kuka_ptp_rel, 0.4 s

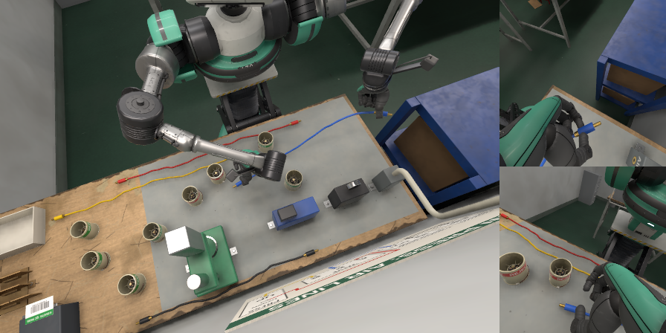R joints 116 24 -116 89 -57 104 61, 432 -144 887, 9 -32 -94, -99 -8 -7, 14, tips 17 27 106, 17 67 108, 6 44 75, -10 40 66, -22 39 60. L joints 146 65 -126 122 -84 101 23, 443 311 980, 53 1 -85, 72 -53 44, 0, tips 18 -35 106, 19 -57 107, 6 -45 63, -10 -42 56, -22 -41 51. Torso joints 196. Base. Camera 726 -149 1609, -39 6 -92, 33 94 -8

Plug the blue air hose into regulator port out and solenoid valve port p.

R: PTP_REL {A1 -4.96, A2 -5.50, A3 0.10, A4 -9.17, A5 2.42, A6 0.73, A7 -0.20}
R: GRIP(14.0)
L: PTP_REL {A1 1.17, A2 6.79, A3 5.80, A4 2.39, A5 -1.49, A6 1.27, A7 -8.72}
L: GRIP(0.0)
